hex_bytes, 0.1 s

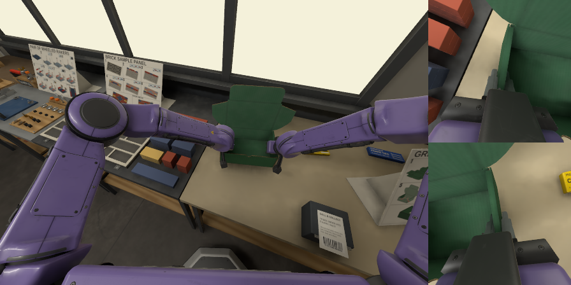R 267 564 429, 7 84 53, 99 0 -12, 13. L 39 564 457, 7 84 53, 99 0 -13, 13. Base. Head 2 50. Camera 1425, 0 76 65, 100 0 0

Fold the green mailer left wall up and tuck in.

7C97FB84E7F680080EF547D17F68517F57FF80FF57800800800800800
